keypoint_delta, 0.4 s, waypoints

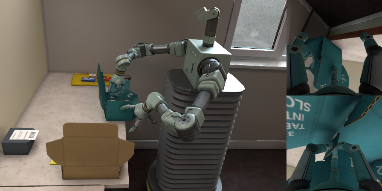R -129 786 1523, -19 98 3, 8 5 -100, 0, tips 0 -8 143, 5 5 142, -5 5 141. L -1 790 1243, -49 76 44, -3 49 -87, 142, tips 0 80 147, 70 -40 147, -70 -39 146. Base. Camera 1627, 4 46 89, 100 -8 0

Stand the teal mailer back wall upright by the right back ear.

R514526496493496533498500474t500524482i473482473m528482472 L504508509483489516502486503t500500500i500500500m501498500 B500500500
